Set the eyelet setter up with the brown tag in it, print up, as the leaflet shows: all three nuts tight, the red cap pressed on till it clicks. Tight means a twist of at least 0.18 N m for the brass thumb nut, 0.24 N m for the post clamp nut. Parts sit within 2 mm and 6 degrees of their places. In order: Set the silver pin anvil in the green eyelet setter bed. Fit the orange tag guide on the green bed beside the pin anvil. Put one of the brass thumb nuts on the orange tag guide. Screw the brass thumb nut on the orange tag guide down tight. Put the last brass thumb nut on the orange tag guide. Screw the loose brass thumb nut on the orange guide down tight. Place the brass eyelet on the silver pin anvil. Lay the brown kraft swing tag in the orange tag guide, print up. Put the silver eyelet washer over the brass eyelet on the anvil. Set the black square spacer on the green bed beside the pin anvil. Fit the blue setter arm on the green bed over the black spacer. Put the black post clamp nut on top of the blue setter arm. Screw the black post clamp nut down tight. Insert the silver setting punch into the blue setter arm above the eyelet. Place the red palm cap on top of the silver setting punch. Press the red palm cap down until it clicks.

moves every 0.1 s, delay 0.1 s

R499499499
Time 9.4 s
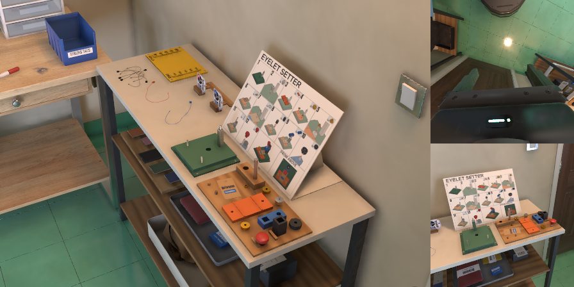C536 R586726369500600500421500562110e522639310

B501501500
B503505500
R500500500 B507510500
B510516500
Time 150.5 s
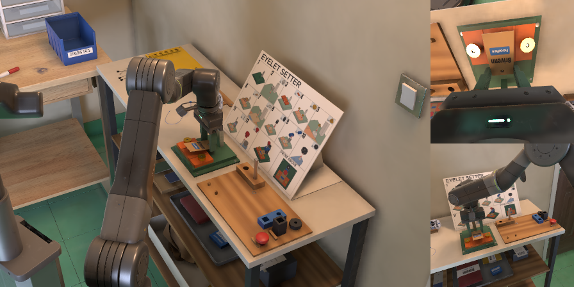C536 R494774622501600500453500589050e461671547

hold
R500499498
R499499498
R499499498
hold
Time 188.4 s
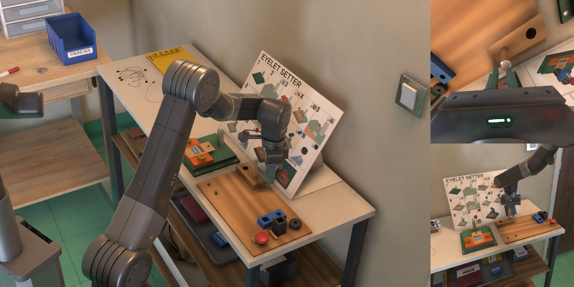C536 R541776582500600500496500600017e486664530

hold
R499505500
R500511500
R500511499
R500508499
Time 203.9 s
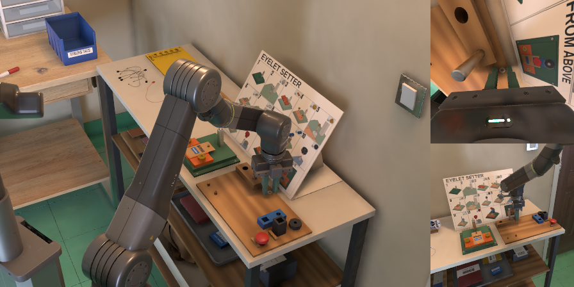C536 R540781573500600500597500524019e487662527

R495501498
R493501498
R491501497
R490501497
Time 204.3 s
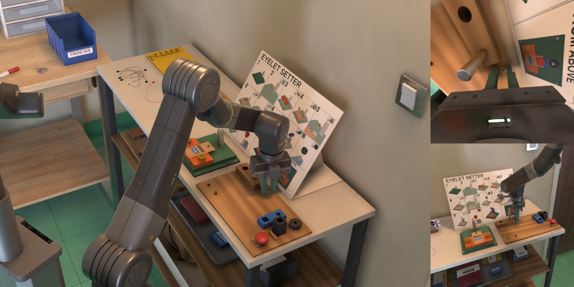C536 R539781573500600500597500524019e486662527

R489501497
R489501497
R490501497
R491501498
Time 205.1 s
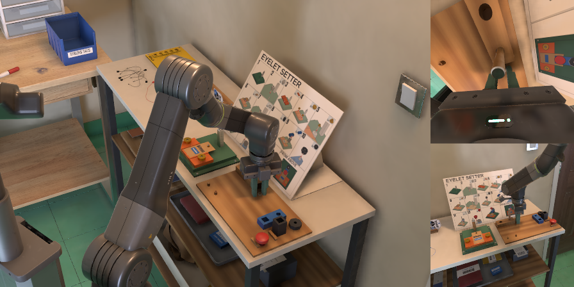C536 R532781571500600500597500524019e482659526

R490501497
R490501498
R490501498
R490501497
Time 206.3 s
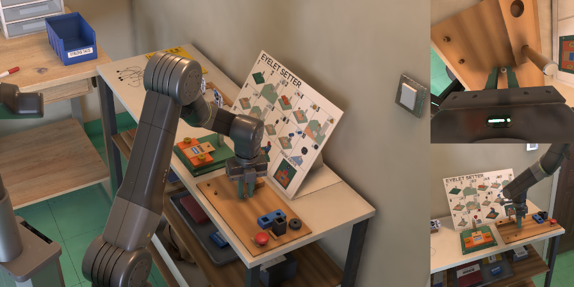C536 R521781569500600500597500524019e476656523

R490501497
R491501497
R491501498
R490501498
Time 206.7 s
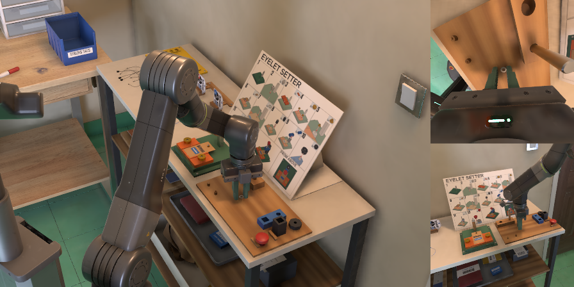C536 R518781568500600500597500524019e474655523

R490501497
R491501497
R491501497
R490501498
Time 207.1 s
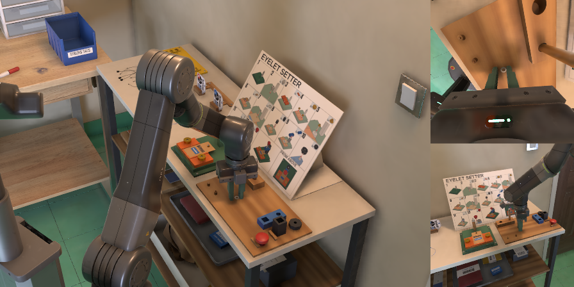C536 R515781567500600500597500524018e472654522

R490501498
R491501497
R491501497
R490501497
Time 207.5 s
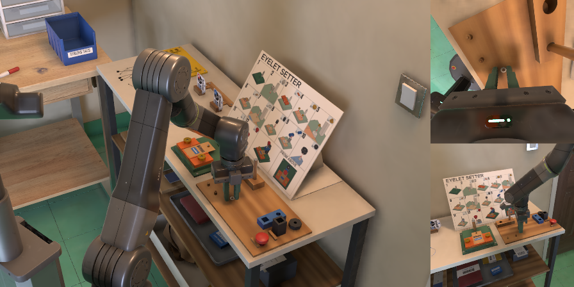C536 R511781566500600500597500524019e471653521

R490501497
R491501498
R493500498
R492501498
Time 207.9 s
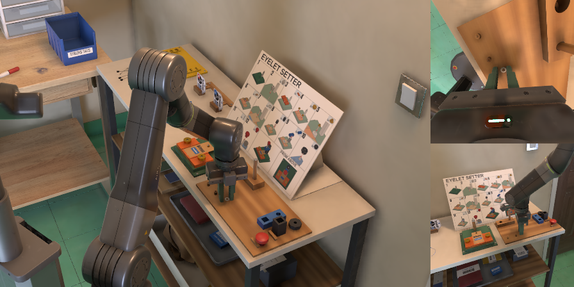C536 R507781566500600500597500524019e469652520

R491501497
R492500497
R491501497
R491500498
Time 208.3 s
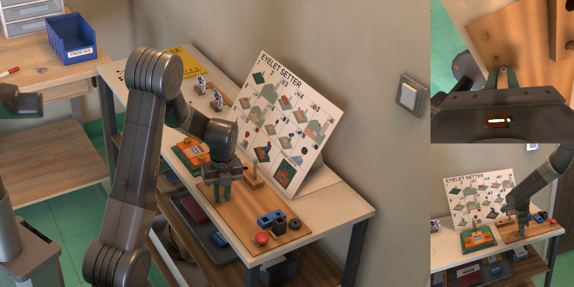C536 R504781565500600500597500524020e467651520

R492500497
R492501498
R492501498
R493500498
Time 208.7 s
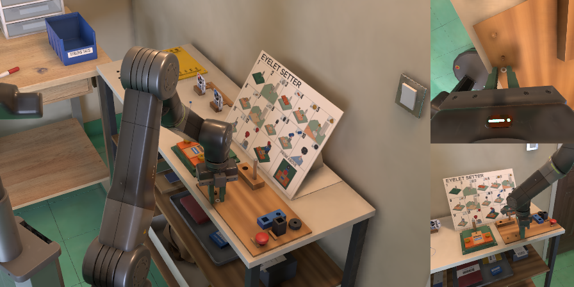C536 R501781564500600500597500524019e465650519

R494500498
hold
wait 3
R500499499
R500498499
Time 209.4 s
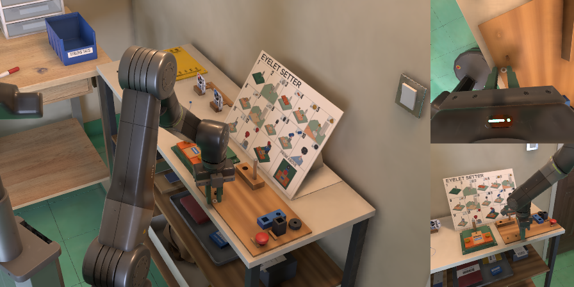C536 R499781563500600500597500524019e464649518

R501496500
R502496500
R501497500500497500500
R501499499500481500500
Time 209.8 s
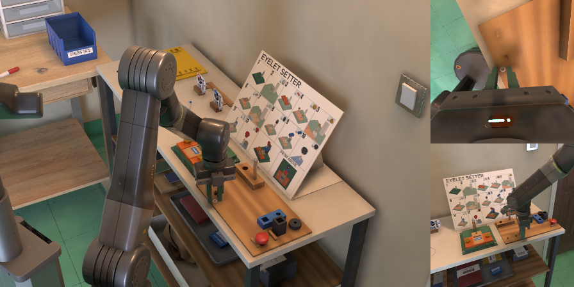C536 R499780564500600500597500524019e464649518

R500500499500464500500
R500500499500453500500
R499499499500447500500
R500499499500446500500
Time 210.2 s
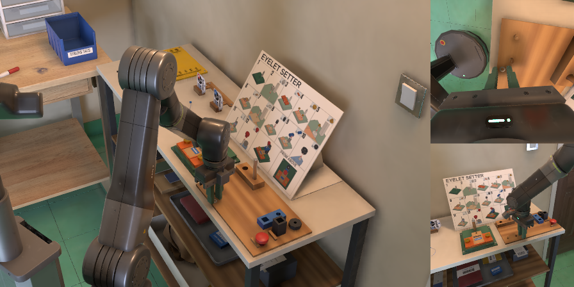C536 R499780564500600500568500573019e464649518

R500499499500445500500
R500500499500445500500
R499500499500446500500
R500499499500450500500
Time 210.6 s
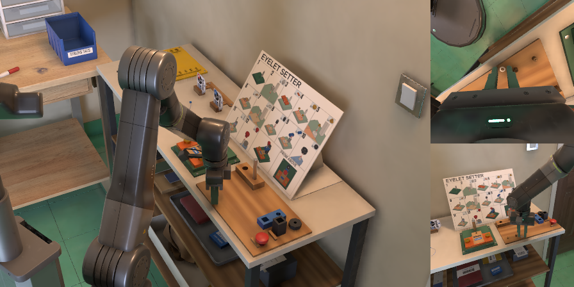C536 R499780564500600500492500600019e464649518

R500499500500456500500
R500501500500474500500
R500503499500491500500
R500503499
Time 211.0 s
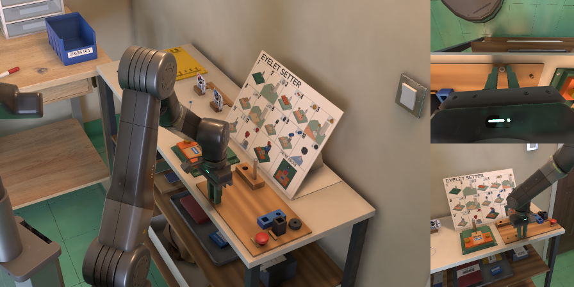C536 R499780564500600500444500583019e464649518

R499503499500500500497
R498501500
R497501502
R496501503
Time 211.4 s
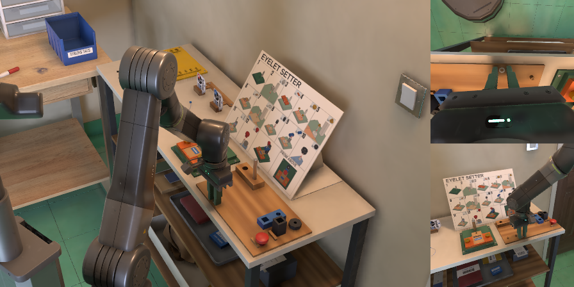C536 R499781564500600500443500582019e464650519

R496501504
R496501505
R495501506
R495501506
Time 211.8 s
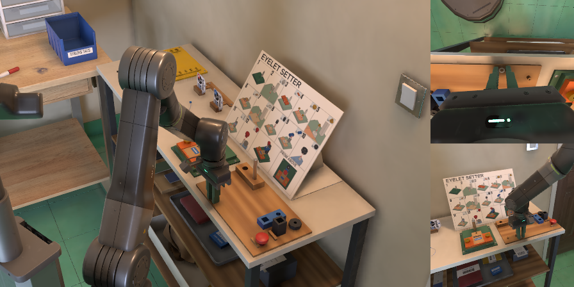C536 R498781565500600499443501582015e464650519

R495501506
R495501506
R496501506
R496501506
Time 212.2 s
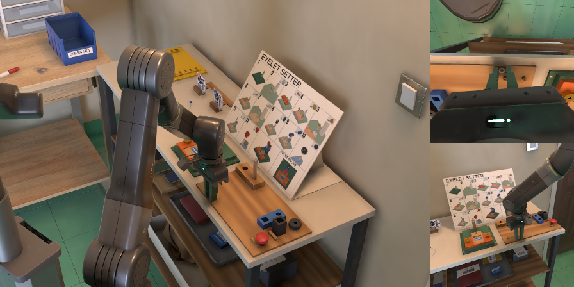C536 R496781568500600499443501582015e463650521

R495501506
R495501506
R496501505
R496501505
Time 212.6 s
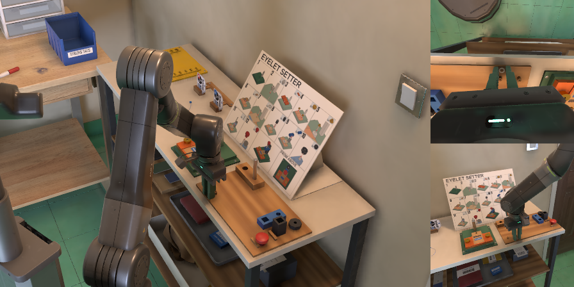C536 R495781570500600499443501582016e462651522

R496501505
R495501506
R495501506
R496501506
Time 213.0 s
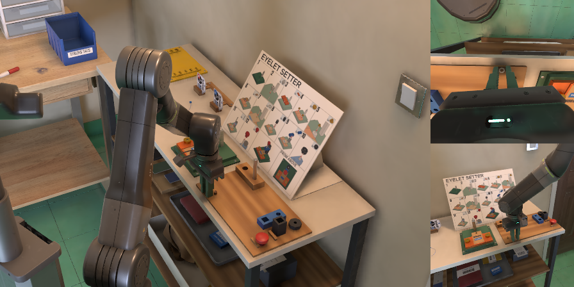C536 R493781572500600499443501582016e461651523

R496501505
R495501505
R495501505
R496501506
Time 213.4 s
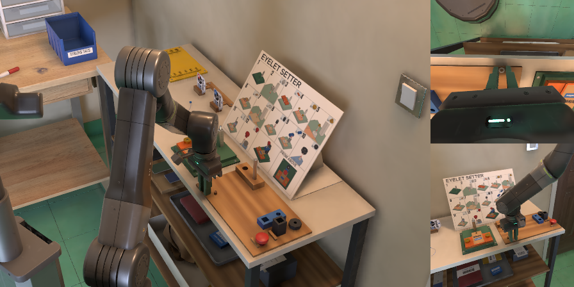C536 R492781574500600499443501582016e460652524

R496501506
R496501506
R496501506
R495501505
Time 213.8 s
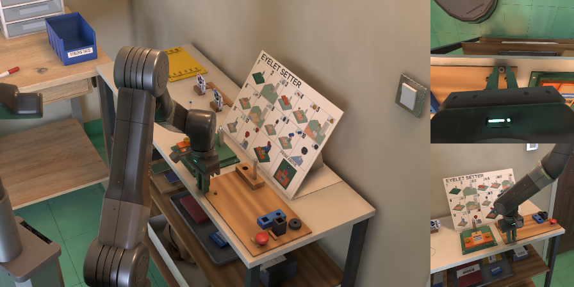C536 R491781576500600499443501582016e460652525

R496501505
R496501504
R497501503
R498501502
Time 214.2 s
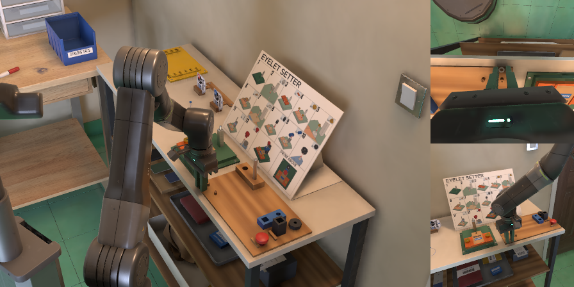C536 R489781578500600500443501582016e459653526

hold
hold
hold
R499501501501501501500
R498501502500502501500
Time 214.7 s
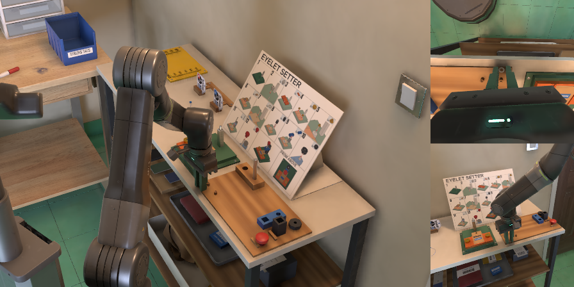C536 R489781579500600500443500582016e459653526

R497501503500502500500
R497501503500502500500
R497501504
R497501504500501500500
